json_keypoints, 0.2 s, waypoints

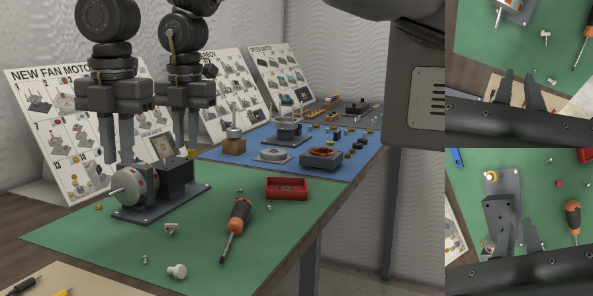R 515 14 124, 0 0 -100, -99 -12 0, 18. L 509 220 150, 0 0 -100, -99 -13 0, 19. Base. Camera 57 739 345, 45 -85 -26, -89 -46 -1
{"right": {"points": [514.6, 14.0, 243.9, 534.0, 16.2, 124.0, 496.3, 11.7, 123.8]}, "left": {"points": [509.4, 220.2, 269.8, 489.8, 217.9, 149.8, 528.8, 223.1, 149.8]}, "base": [0.0, 0.0, 0.000]}

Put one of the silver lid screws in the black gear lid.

{"right": {"points": [462.7, 0.2, 220.2, 478.1, 5.4, 100.2, 446.6, -5.8, 100.3]}, "left": {"points": [509.2, 219.7, 269.9, 489.7, 217.6, 149.9, 528.7, 222.7, 149.9]}}
